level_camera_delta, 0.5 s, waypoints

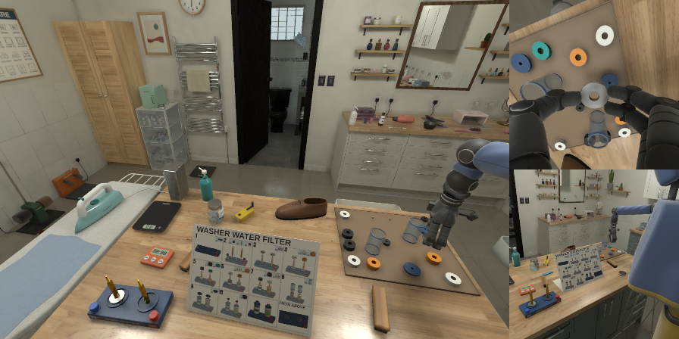R 656 672 617, 1 100 2, -53 2 -84, 37, tips 0 -31 159, 15 29 161, -15 27 160. Base. Camera 828, 0 51 86, 100 1 0

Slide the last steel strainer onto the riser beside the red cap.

R319422472499500501485t500508497i500493497m500494498 B500500500
